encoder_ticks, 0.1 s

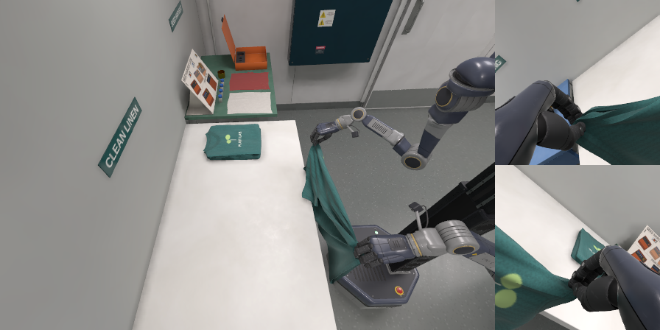R joints 90 1 -44 100 40 -63 -51, 440 -395 171, 28 0 -96, 96 -1 28, 0, tips 15 53 119, 22 55 125, 3 56 125, -13 51 122, -28 53 110. L joints -54 -13 51 130 2 -64 9, 443 198 289, 34 0 -94, -94 1 -34, 0, tips 15 -44 122, 18 -60 126, 4 -59 126, -13 -52 122, -28 -54 109. Torso joints 743. Base. Camera 772 419 1030, 3 -63 -78, -100 2 -5
3069,2059,1544,3184,2503,1330,1471,0,15,53,119,22,55,125,3,56,125,-13,51,122,-28,53,110,1429,1903,2624,3524,2076,1315,2152,0,15,-44,122,18,-60,126,4,-59,126,-13,-52,122,-28,-54,109,743,0,0,2048

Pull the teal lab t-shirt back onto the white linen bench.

3069,2059,1545,3179,2500,1331,1470,0,19,67,111,20,40,118,4,48,121,-13,51,122,-28,53,110,1431,1898,2617,3521,2073,1320,2158,0,19,-67,110,19,-40,118,4,-50,122,-13,-53,122,-28,-54,109,743,0,0,2048
